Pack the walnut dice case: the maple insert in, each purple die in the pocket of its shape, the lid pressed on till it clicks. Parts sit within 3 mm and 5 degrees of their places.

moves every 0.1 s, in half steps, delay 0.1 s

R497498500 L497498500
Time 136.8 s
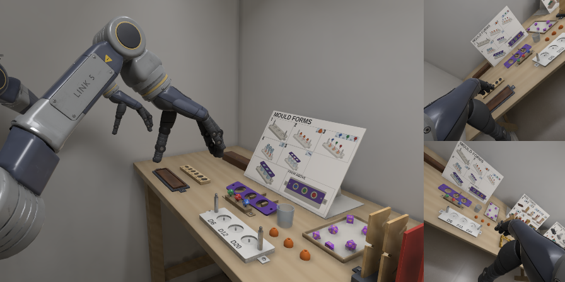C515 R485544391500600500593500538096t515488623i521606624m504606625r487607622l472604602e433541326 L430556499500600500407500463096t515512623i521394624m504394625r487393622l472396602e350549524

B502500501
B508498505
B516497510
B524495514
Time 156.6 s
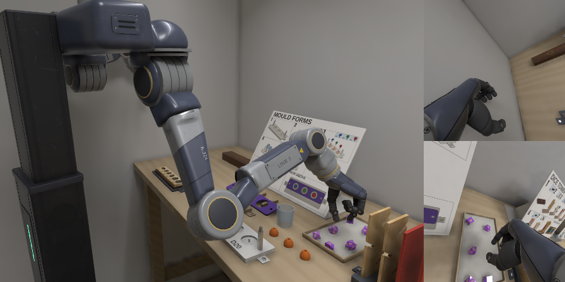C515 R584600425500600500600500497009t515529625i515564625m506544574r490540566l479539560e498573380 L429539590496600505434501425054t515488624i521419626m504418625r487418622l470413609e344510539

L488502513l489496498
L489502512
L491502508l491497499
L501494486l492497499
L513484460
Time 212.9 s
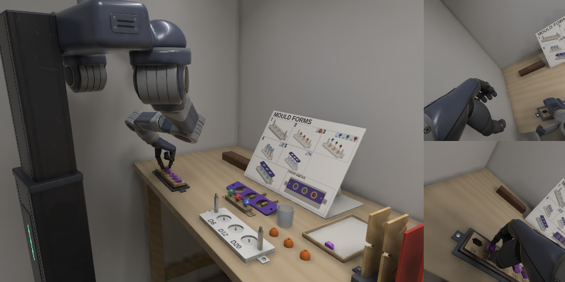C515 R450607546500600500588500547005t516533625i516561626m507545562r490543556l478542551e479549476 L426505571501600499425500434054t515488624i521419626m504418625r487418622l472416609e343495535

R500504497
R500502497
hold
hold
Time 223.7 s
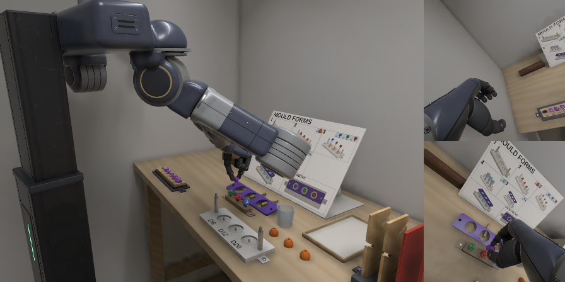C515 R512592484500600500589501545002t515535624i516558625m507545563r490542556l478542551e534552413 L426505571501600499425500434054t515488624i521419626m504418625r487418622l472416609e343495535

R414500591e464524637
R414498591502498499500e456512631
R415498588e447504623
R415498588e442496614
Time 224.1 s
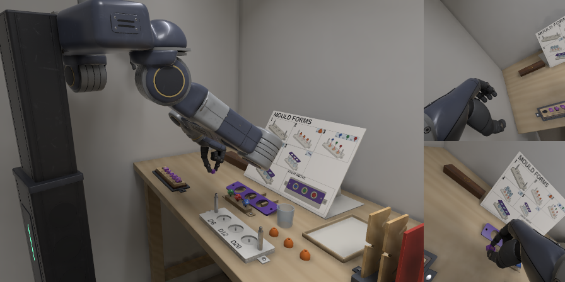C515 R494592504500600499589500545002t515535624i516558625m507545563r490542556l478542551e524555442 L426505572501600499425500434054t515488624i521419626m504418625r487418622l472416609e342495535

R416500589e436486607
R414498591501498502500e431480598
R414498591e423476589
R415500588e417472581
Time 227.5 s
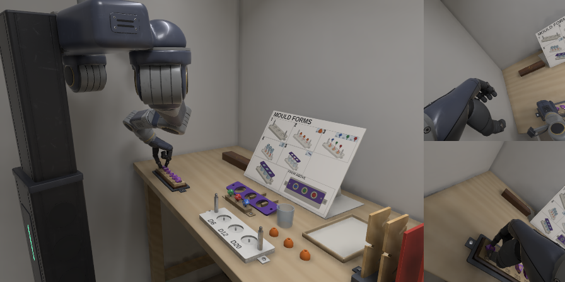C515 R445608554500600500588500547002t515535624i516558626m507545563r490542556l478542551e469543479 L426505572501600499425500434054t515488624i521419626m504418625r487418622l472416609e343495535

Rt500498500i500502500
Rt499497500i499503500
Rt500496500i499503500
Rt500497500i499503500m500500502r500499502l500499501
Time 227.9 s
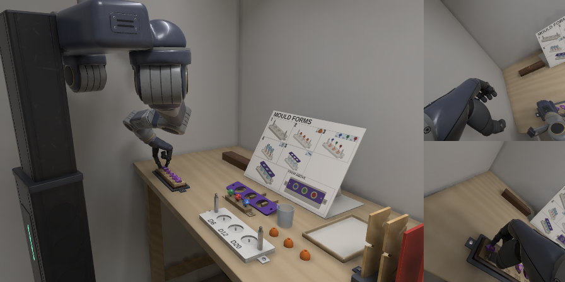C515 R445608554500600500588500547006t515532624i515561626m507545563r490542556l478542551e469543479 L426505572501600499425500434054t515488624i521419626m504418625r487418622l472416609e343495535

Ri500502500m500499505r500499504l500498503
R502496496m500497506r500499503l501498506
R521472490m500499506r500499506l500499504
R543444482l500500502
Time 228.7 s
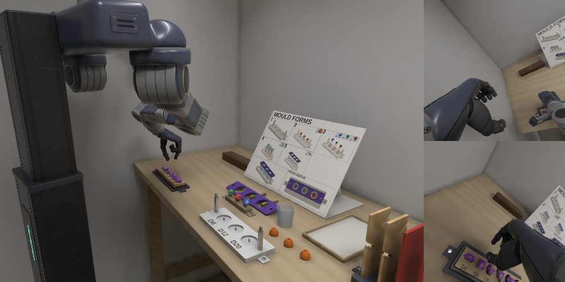C515 R459597550500600500588500547009t515530624i515564626m506544573r490540565l478540558e487543478 L426505571501600499425500434054t515488624i521419626m504418625r487418622l472416609e343495535

R500498497
hold
R500498494l500499501 L502500496t500503500i500497500m500497500r500497500l500497500
R519488479500498500500 L526516478t500508500i500492500m500492500r500492500l501494500
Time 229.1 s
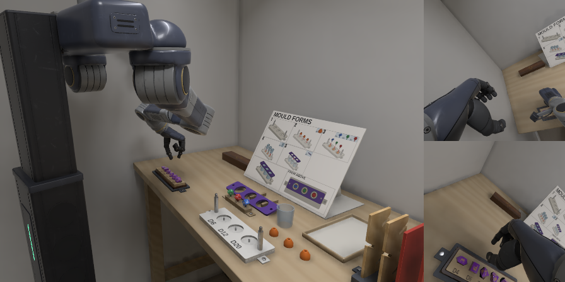C515 R459597550500600500588500547009t515530624i515564626m506543574r490540566l479540559e487543478 L426505572501600499425500434054t515488624i521419626m504418625r487418622l472416609e343495535

R543476458 L557536459
R571478438500496500500 L581554450e535508538
R588488421500494500500e599526435 L595564448e554512554
R594496413500494500500e599526419 L603570458500502500500l499499500
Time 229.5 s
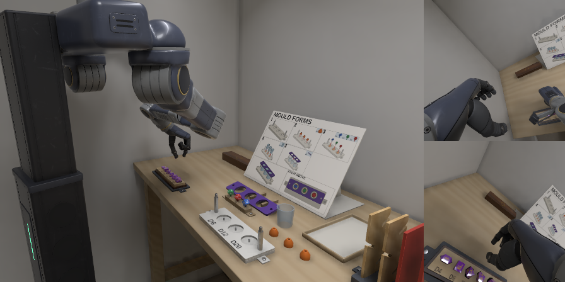C515 R470593540500600500587500550009t515530624i515564626m506543574r490540566l478539559e504548468 L439514564501600499425500434070t515496624i521411626m504411625r487410622l473410609e350496543

R594496413500494500500e589524410 L603574470
R593496411499492498500e581520400 L602576487500502500500l499499500
R591496413497492500500e573514394 L602576500502504499500
R592496414498494501500e564508386 L603576513502504499500
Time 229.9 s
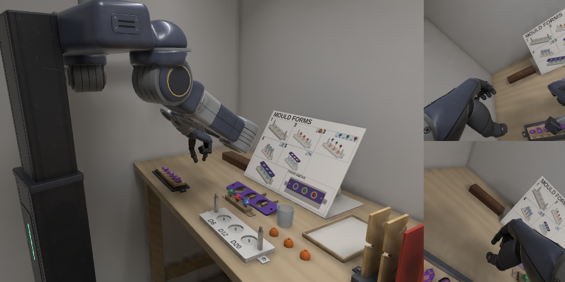C515 R491592522500600501584500554009t515530624i515564626m506543574r490540566l478539559e523552446 L462531560500600498424499435070t515496624i521411626m504411625r487410622l472409609e367496555

R594496413500494500500e554502378 L603576520502504499500
R594496413499494498500e545496373 L603574523502506499500
R594496413499494498500e534488369 L602574524503508500500
R594494413500494500500e521482364 L601576527503510500500
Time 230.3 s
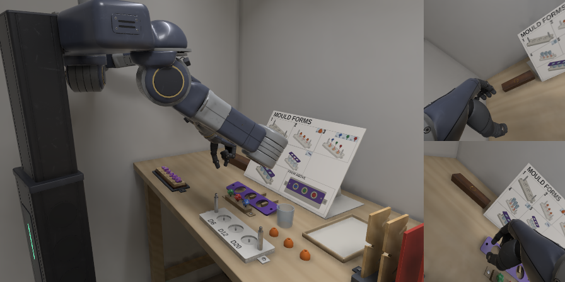C515 R512592504500600500581500559009t515530624i515564626m506543574r490540566l478539559e533552419 L485547565500600498421499439070t515496624i521411626m504411625r487410622l472409609e388502563

R593494411498494501500e509476364 L601578527502512499500
R593496411497494500500e497470369 L600578528502512499500
R594496413499494498500e486464375 L598578530502514499500
R594496413500494500500e476460382 L596582527502514499500
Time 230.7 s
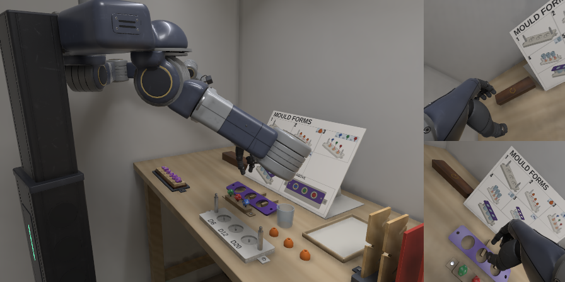C515 R533591486500600500578500563009t515530624i515564626m506543574r490540566l478539559e534545389 L507564571499600498416499446070t515496624i521411626m504411625r487410622l472409609e409512563

R594494413500494500500e471458394 L590588526503514497500
R592494414500494500500e468456409 L575598523503512497500
R589494417500494500500e468458425 L559606521502508499500
R574494430500494500500e476462447 L536598514502506499500
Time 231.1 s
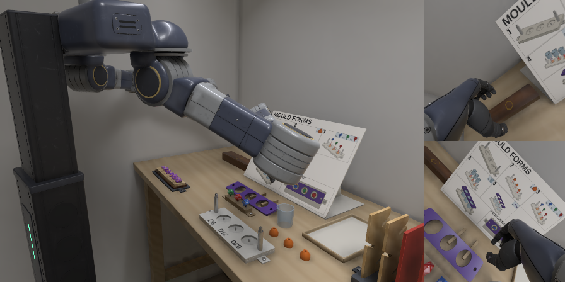C515 R556590465500600500574500567009t515530624i515564626m506543574r490540566l478539559e527536369 L528588576499600499410499456070t515496624i521411626m504411625r487410622l472409609e427524557

R554496446e484472466 L512580508
R530496470 L498546507
L494516505
hold
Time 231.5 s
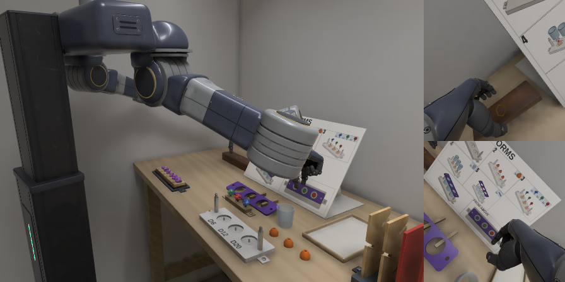C515 R565589458500600500573500568009t515530624i515564626m506543574r490540566l478539559e524532364 L530599577500600499410499457070t515496624i521411626m504411625r487410622l472409609e430530554

hold
hold
hold
R497500500500498500500
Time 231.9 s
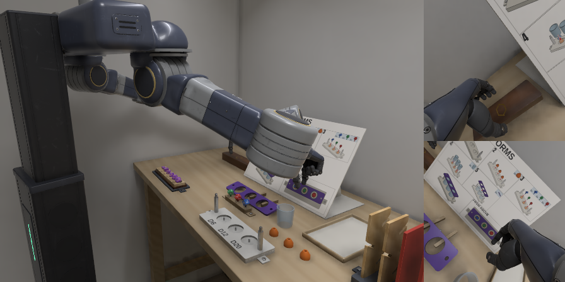C515 R565589458500600500573500568009t515530624i515564626m506543574r490540566l478539559e524532364 L530599577500600500410500457070t515496624i521411626m504411625r487410622l472409609e430531555

R495500504 L497498503
hold
hold
hold
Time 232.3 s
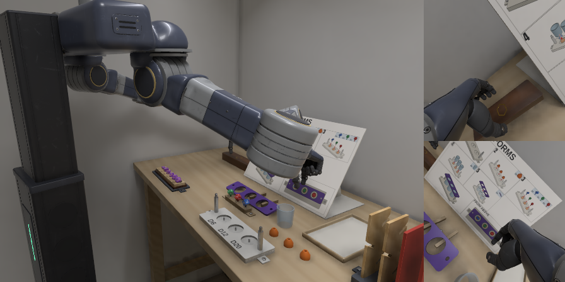C515 R564590459500600500573500569009t515530624i515564626m506543574r490540566l478539559e525532364 L530599578500600500410500457070t515496624i521411626m504411625r487410622l472409609e430531555

L500524500
L501548502
L501552502
L498542501
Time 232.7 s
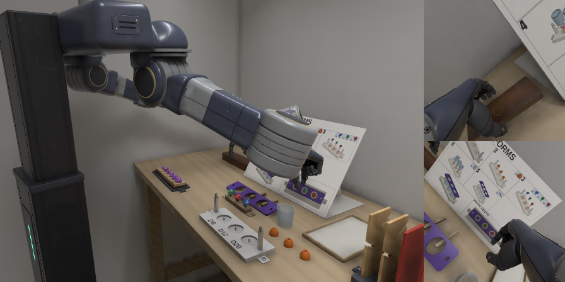C515 R564590459500600500573500569009t515530624i515564626m506543574r490540566l478539559e525532364 L531607578500600499410499457070t515496624i521411626m504411625r487410622l472409609e432535552

L497524500
hold
hold
hold
Lt500496500i500503500m500504500r500504500l500504501
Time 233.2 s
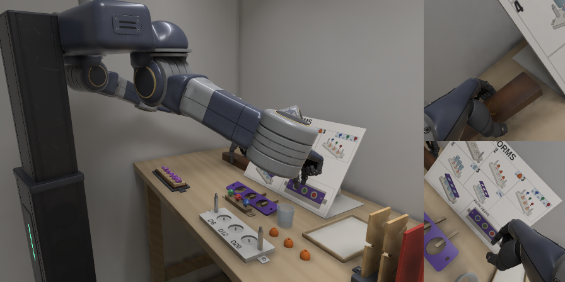C515 R564590458500600500573500569009t515530624i515564626m506543574r490540566l478539559e525532364 L531610578500600499410500457070t515496624i521411626m504411625r487410622l472409609e433537551

Lt500495500i500504500m500505500r500505500l500505501
Lt500495500i500504500m500505500r500505500l500505500
Lt500495500i500504500m500505500r500505500l500504500
Lt500496500i500504500m500505500r500505500l500504500
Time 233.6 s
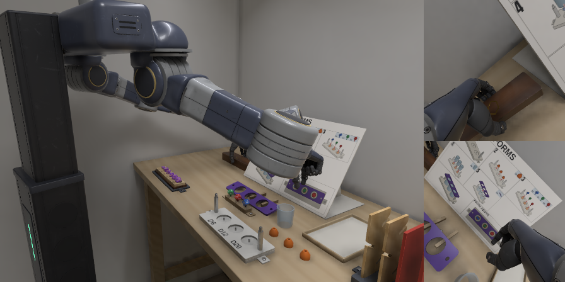C515 R564590459500600500573500569009t515530624i515564626m506543574r490540566l478539559e525532364 L531610578500600500410500457059t515490624i521416626m504417625r487416622l472416609e433537551

Lt500496500i500504500m500505500r500505500l500504500
Lt500496500i500505500m500505500r500505500l500504500
Lt500501500i500505500m499500500r500505500l500504500
Lt500499500i500500499l500503500
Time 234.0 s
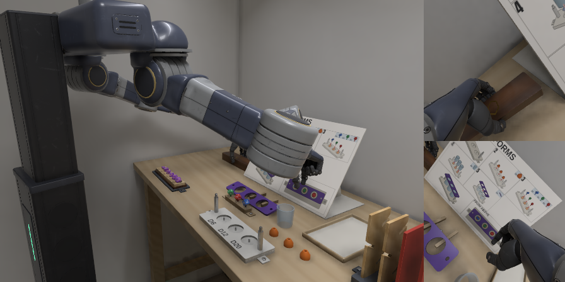C515 R564590459500600500573500569009t515530624i515564626m506543574r490540566l478539559e525532364 L531610578500600500410500457054t515489624i521420626m504421625r487422622l473421609e433537551

Lt501485498i500505499m500503499r500501500
Lt502471495i500511499m501507499r500503499
Lt502464491i499518497m501509498r500506499
L496492498t502467492i499519497m500510498
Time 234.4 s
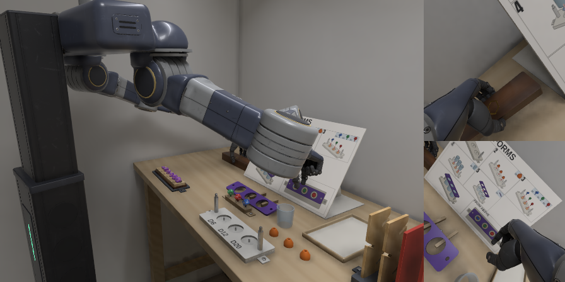C515 R564590459500600500573500569009t515530624i515564626m506543574r490540566l478539559e525532364 L531610578500600500410500457050t516486624i521420625m504421625r487422622l473423609e433537551

L494458500t502466492i499521496m500512498l500503500
L487422503e479460525
L461406512t501465491r501506499e454450539
R496498498 L429416515t500465491r501506499
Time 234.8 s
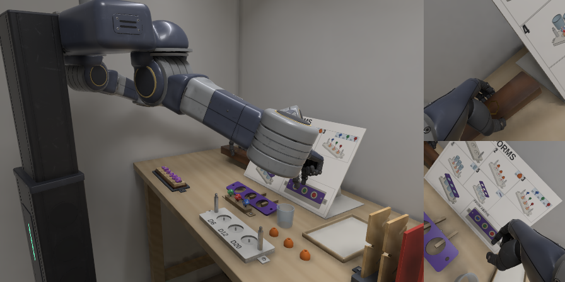C515 R564590459500600500573500569009t515530624i515564626m506543574r490540566l478539559e525532364 L527597579500600500410500457050t517486624i520421625m504422625r487423622l473425609e427530556

L399448514
L380480504
L378496477e382500516
L385500448e389500505
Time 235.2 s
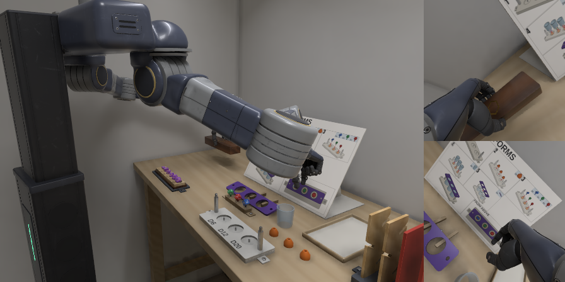C515 R564589459500600500573500569009t515530624i515564626m506543574r490540566l478539559e525532364 L504590579500600500410500457050t516486624i520421625m504422625r487423622l473425609e402527562

L396500426e400502496
L402500415e409506488
L405498410e414510481
L405500410t499465491e416514474
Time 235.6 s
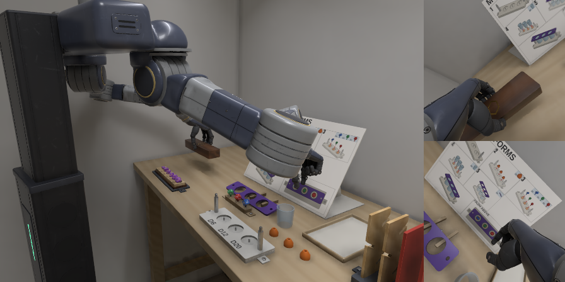C515 R564590458500600500573500569009t515530624i515564626m506543574r490540566l478539559e525532364 L482590561500600500410500457050t516486624i520421625m504422625r487423622l473425609e380528559

L405500410e416514469
L407502411e418514462
L406510414e422518454
L414520420e428520449
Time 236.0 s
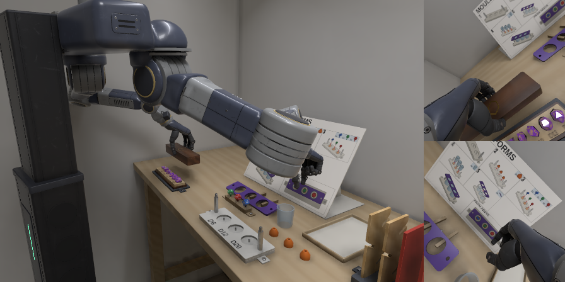C515 R564590459500600500573500569009t515530624i515564626m506543574r490540566l478539559e525532364 L462591542500600500410500457050t516487624i520421625m504422625r487423622l473425609e362532550

L445536444500502500500
L474546472
L491534489
L497512497
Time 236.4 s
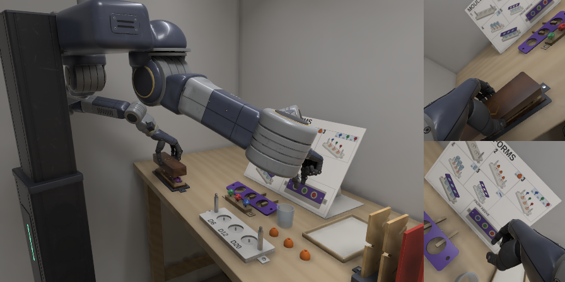C515 R564589458500600500573500569009t515530624i515564626m506543574r490540566l478539559e525532364 L455599534500600500409501457050t516487624i520421625m504422625r487423622l473425609e354538542

Lt498464490i500519496l500501500
hold
L500500500498500501500
L504510507494502508500
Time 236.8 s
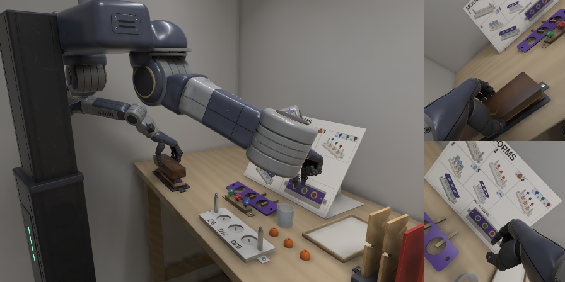C515 R564589458500600500573500569009t515530624i515564626m506543574r490540566l478539559e525532364 L455599534500600500409500458050t514487624i521422625m504422625r487423622l472425609e355537543

L507520515489504512500
L508520512489504512500
L505514506491502511500
L502510499
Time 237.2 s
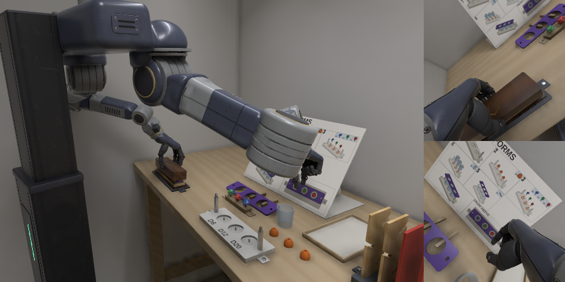C515 R564590459500600500573500569009t515530624i515564626m506543574r490540566l478539560e525532364 L456603537491599492409488460050t514487624i521422625m504422625r487423622l472425609e361534549

L499508498t501464491
L496504495
L496500495
L496500493
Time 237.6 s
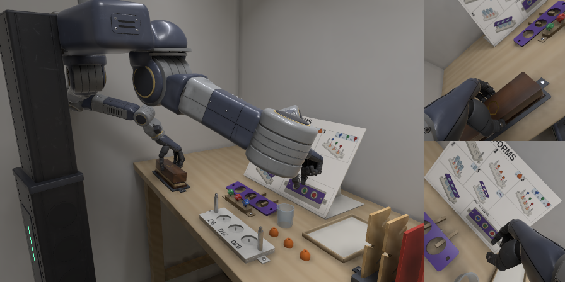C515 R564589458500600500573500569009t515530624i515564626m506543574r490540566l478539559e525532364 L456604536491599491409488460050t514487624i521422625m504422625r487423622l472425609e361535549

L495500491
L494502492502500496500
L494504492506500492500
L492506494508500491500
